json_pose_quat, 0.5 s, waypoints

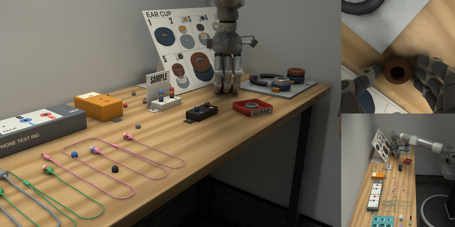R 617 -479 28, 0 0 -100, -57 82 0, 74, tips 0 -50 176, 30 47 178, 0 47 178, -30 47 178. Camera 108 540 326, 55 -76 -34, -81 -59 0
{"arm": {"position": [0.617, -0.479, 0.028], "rotation": [0.001, 0.301, -0.954, -0.001], "gripper": 0.074, "thumb": [0.000, -0.050, 0.176], "index": [0.030, 0.047, 0.178], "middle": [0.000, 0.047, 0.178], "ring": [-0.030, 0.047, 0.178]}}

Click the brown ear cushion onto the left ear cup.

{"arm": {"position": [0.618, -0.479, 0.028], "rotation": [0.000, 0.301, -0.954, 0.000], "gripper": 0.050, "thumb": [0.000, -0.037, 0.176], "index": [0.030, 0.034, 0.178], "middle": [0.000, 0.035, 0.178], "ring": [-0.030, 0.034, 0.178]}}
